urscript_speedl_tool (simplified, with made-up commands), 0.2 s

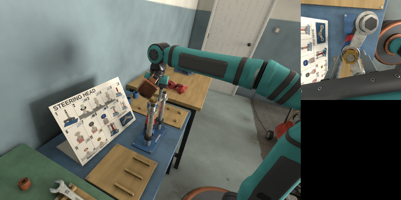R 58 390 662, 0 100 0, 99 0 -15, 46. Camera 642, 6 52 85, 99 -11 0

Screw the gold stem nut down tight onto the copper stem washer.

speedl(in_tool([-0.001, 0.000, 0.002, 0.00, -0.01, -0.11]), a=5)
rq_move(241)
